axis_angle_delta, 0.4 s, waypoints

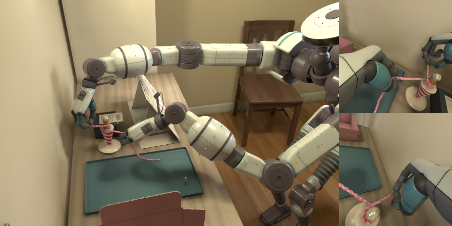R 1041 -404 938, -3 0 -100, 88 47 -3, 0, tips 24 47 134, 28 66 136, 9 55 81. L 924 -268 924, 27 -68 -69, -93 -38 0, 0, tips 21 -52 153, 33 -62 154, 9 -62 155. Base. Camera 1269 715 1759, -40 -71 -57, -87 50 0

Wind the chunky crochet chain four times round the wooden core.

right position: -5.5 -7.8 0.3; rotation: -0.75 -0.63 -0.20 0.7; thumb: 0.1 0.5 -0.3; index: 0.1 -0.5 -0.2; middle: 0.0 -0.1 0.1
left position: -0.1 0.0 0.5; thumb: 0.1 -0.8 -0.3; index: -0.1 0.4 -0.2; middle: 0.0 0.4 -0.2
base: 0.0 0.0 0.0
